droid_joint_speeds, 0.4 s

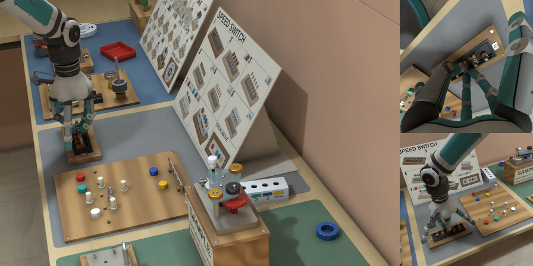R joints -44 54 81 0 45 49, 509 434 854, 0 0 -100, 100 -9 0, 9, tips 0 -12 147, 102 -33 138, 8 10 147, -7 11 147, -104 -34 137. Torso joints 720. Camera 335 -1027 1642, 28 82 -50, 93 -35 -6

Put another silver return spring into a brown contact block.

[0.00, 0.01, 0.00, 0.00, -0.01, 0.00, 0.92, 0.000, -0.008, 0.001, 0.000, 0.000, 0.000, 0.004, 0.007, 0.001, -0.006, 0.007, -0.001, 0.010, 0.002, 0.007, 0.000]
